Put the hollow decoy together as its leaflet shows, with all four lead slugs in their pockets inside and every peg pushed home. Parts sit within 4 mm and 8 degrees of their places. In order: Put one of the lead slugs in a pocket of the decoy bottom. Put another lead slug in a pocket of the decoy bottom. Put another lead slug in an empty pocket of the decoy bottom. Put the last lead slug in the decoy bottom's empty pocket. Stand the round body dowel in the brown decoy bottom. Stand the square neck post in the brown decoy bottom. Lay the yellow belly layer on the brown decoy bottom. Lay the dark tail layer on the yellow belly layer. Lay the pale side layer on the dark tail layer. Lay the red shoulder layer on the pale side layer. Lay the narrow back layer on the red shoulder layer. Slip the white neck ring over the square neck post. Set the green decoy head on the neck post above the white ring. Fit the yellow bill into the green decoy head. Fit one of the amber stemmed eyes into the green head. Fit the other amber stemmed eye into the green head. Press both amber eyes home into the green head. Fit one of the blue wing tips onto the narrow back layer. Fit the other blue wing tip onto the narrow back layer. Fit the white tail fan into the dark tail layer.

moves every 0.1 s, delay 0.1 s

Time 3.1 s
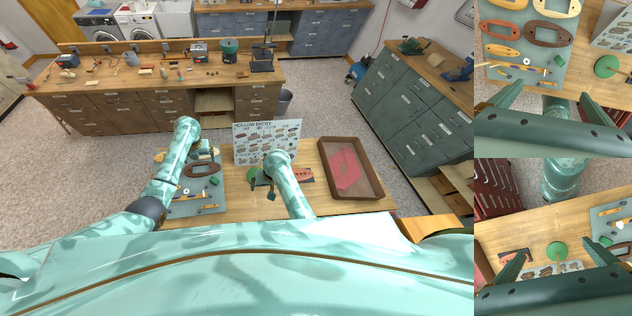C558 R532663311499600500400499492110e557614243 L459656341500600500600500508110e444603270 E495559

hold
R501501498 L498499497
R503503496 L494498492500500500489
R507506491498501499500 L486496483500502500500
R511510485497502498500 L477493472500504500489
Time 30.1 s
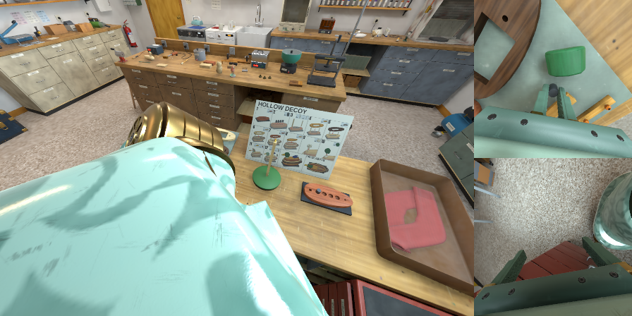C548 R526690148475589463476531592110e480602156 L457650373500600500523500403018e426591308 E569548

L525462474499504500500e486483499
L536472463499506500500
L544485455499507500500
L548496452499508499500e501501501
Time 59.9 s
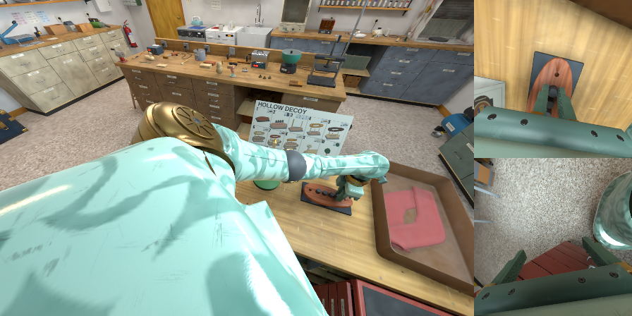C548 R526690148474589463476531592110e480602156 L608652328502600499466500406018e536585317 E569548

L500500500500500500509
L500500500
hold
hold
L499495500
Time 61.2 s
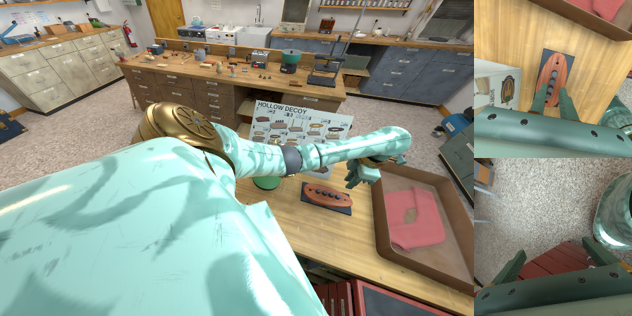C548 R526690148474589463476531592110e480602156 L605626330502600500470500405024e534585322 E569548

L480468521500485500500e486490528
L474475527500483500500e476485541
L467481533499480501500e467480549
L460489540499477501500e458477550
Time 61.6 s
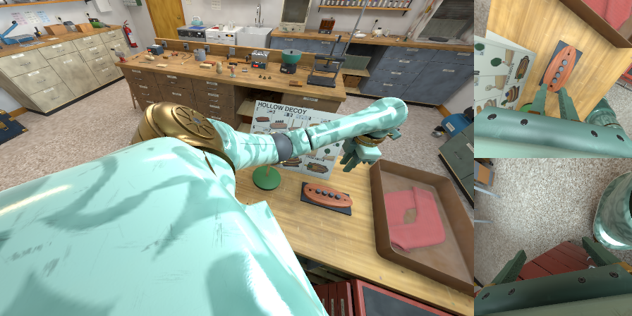C548 R526691148474589463476531592110e480602157 L597612340502600501492501400024e527581333 E569548

L455495545499475501500
L452500547499474501500
L451504546499474500500
L450506545500474500500
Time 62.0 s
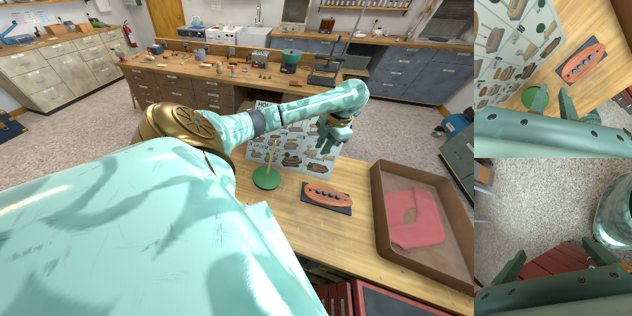C548 R526691148474589463476531592110e481602156 L582609355502600501522500403024e509574351 E569548

L448507543500475501500e452494515
L447506541500475501500e452492511
L446506538500474500500e450488509
L444506535500474500500
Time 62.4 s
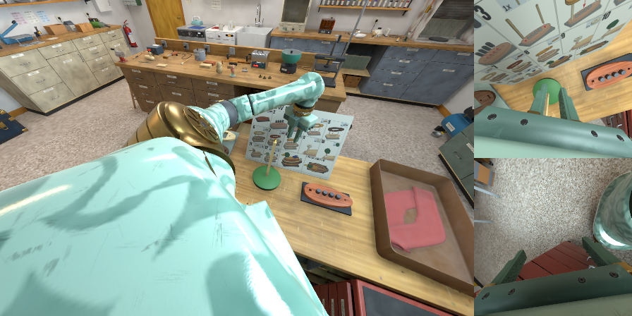C548 R526690148474589463476531592110e480602156 L557612376501600500561500421024e487571358 E569548

L443507532500475501500
L447506527500478501500e457477502
L453505521500480500500e462476500
L457505517500482500500e468481498
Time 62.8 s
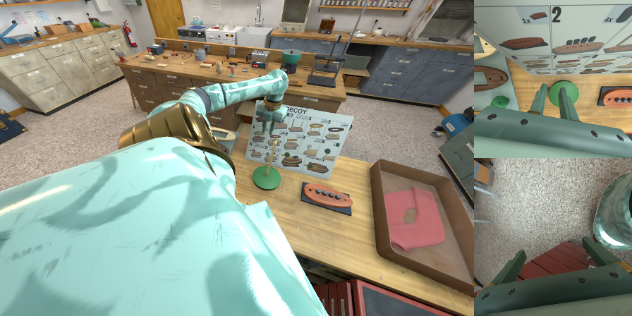C548 R527691148474589463476531592110e481602156 L533615390501600501586500448024e467562360 E569548

L457505515500483501500e472499492
L455506513500482501500e473516486
L459505511500484501500
L476503506
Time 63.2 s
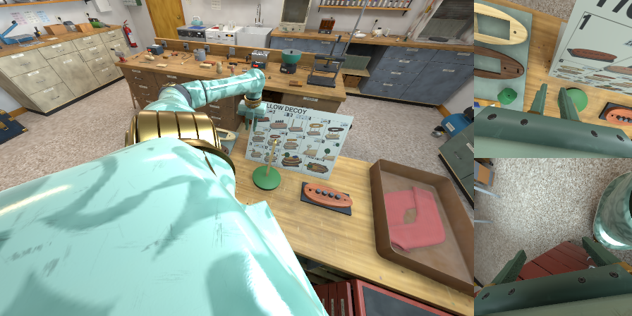C548 R526690148474589463476531592110e480602156 L515617397501600501596499473024e454561357 E569548

L492501501500498501500
hold
L500501499
hold
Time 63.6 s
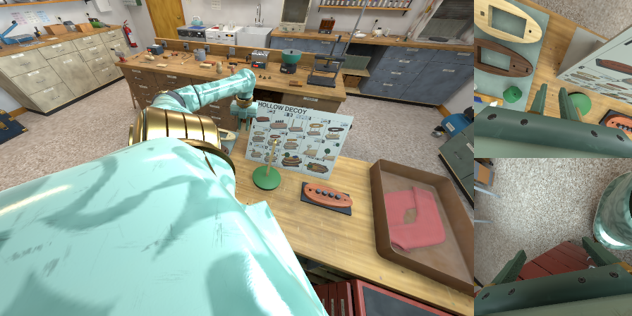C548 R526690148474589463476531592110e480602156 L509618399501600501598500480024e450563355 E569548

L498500500500499500500
L479502503500491500500
L454505507500482500500
L437507507500476500500
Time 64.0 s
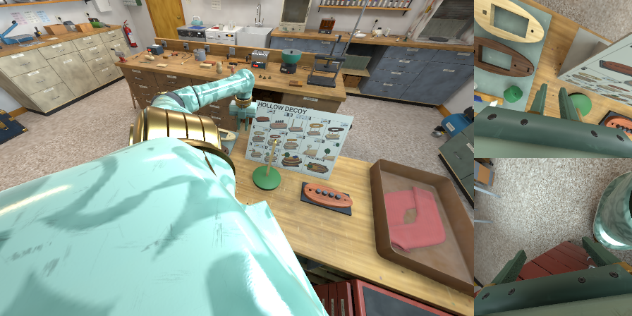C548 R526690148474589463476531592110e480602156 L506618399501600501599500485024e448564354 E569548

L433508505500474500500
L433508502500474501500
L433507498499474501500
L433507494499474501500e476511471
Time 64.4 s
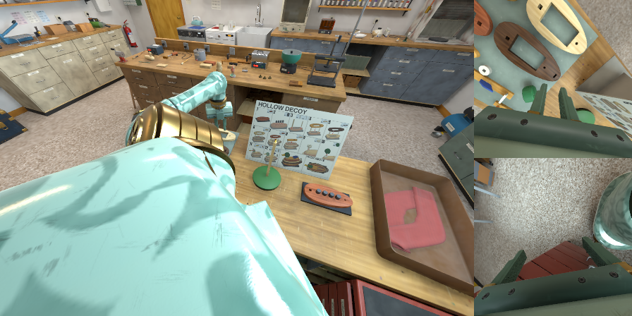C548 R527690148475589463476531592110e481602156 L482621402501600501599499517024e436571343 E569548

L433507491500474501500e478511470
L434507488500474501500e479507470
L434507486500474501500e480504471
L435507483500475501500e482503472
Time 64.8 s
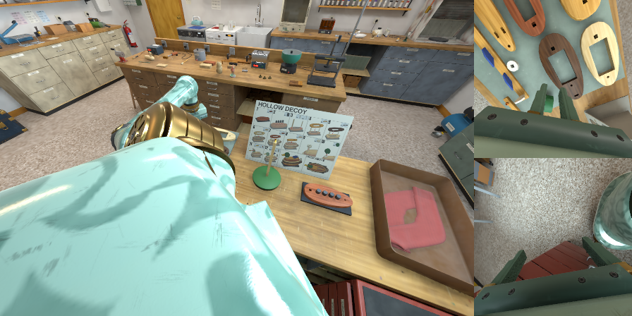C548 R527690148474589463476531592110e481602156 L450625398501600500582499557024e427575330 E569548

L436507481500475501500e484503472
L436506479500474501500e486501474
L437506478500474500500e488500477
L439506479500477500500e491499482
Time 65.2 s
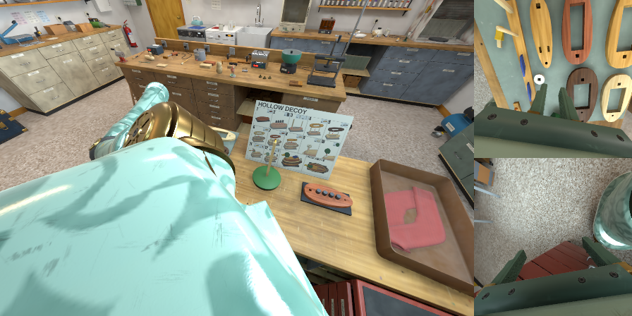C548 R527690148475589463476531592110e481602156 L423627391500600500555500583024e419576319 E569548

L442507480500482501500e493499487
L453508484500489501500
L465508487500494501500
L478507492
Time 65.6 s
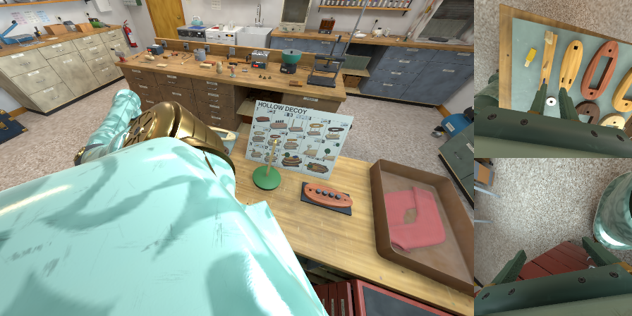C548 R527690148475589463476531592110e481602156 L401630383500600500532500595024e416575313 E569548

L488507496
L494505498
L498503499
L499501500
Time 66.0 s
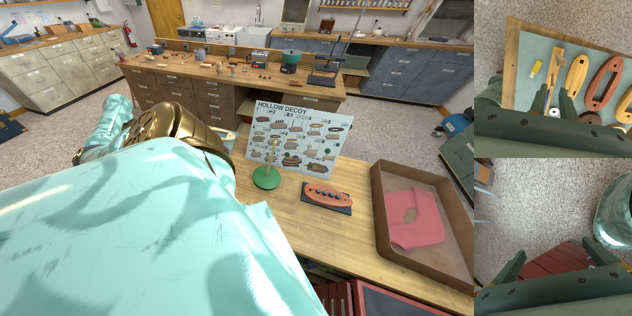C548 R527690148474589463476531592110e481602156 L392633380500600500529500596024e416575312 E569548

L500500500
hold
hold
hold
L500505500500500499500
